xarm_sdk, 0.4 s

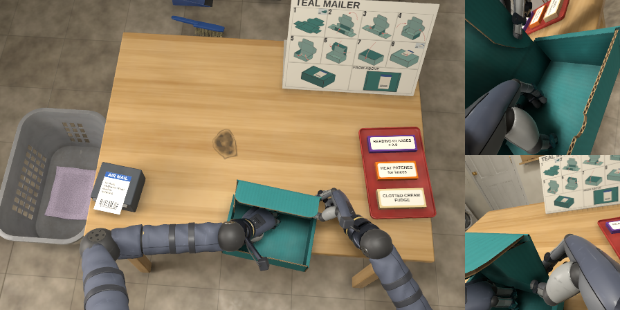R 500 -166 860, 12 76 -64, 99 -16 0, 7, tips 16 25 124, 23 46 124, 6 48 124, -10 42 56, -22 42 51. L 443 -47 757, 0 -1 -100, -70 71 -1, 55, tips 15 -12 124, 24 -82 125, 6 -81 125, -10 -40 66, -22 -39 60. Base. Camera 95 11 2124, 39 3 -92, 5 -100 -1
right.set_servo_cartesian([500.5, -166.2, 860.2, -179.6, -50.1, 80.3])
right.set_gripper_position(58)
right.move_thumb(15.7, 25.3, 123.5)
right.move_index(23.5, 46.2, 124.3)
right.move_middle(5.9, 47.5, 124.3)
right.move_ring(-10.0, 42.0, 56.1)
right.move_little(-21.9, 41.8, 50.9)
left.set_servo_cartesian([443.4, -46.9, 757.3, -179.6, -0.1, -135.4])
left.set_gripper_position(485)
left.move_thumb(15.2, -12.0, 124.3)
left.move_index(23.7, -82.2, 125.2)
left.move_middle(6.3, -81.3, 125.2)
left.move_ring(-10.3, -39.8, 65.8)
left.move_little(-21.6, -38.9, 59.7)
base.move(0.0, 0.0, 0.0)

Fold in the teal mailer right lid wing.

right.set_servo_cartesian([489.6, -196.2, 858.9, -179.8, -50.0, 85.1])
right.set_gripper_position(441)
right.move_thumb(14.5, 10.8, 123.2)
right.move_index(22.5, 80.3, 121.7)
right.move_middle(5.9, 76.3, 123.9)
right.move_ring(-10.0, 40.8, 62.4)
right.move_little(-21.9, 40.6, 55.1)
left.set_servo_cartesian([443.0, -44.6, 740.0, -179.1, -0.1, -135.0])
left.set_gripper_position(353)
left.move_thumb(17.2, -18.1, 124.3)
left.move_index(23.7, -82.4, 125.2)
left.move_middle(6.3, -81.9, 125.5)
left.move_ring(-10.4, -39.8, 65.8)
left.move_little(-21.3, -38.9, 59.8)
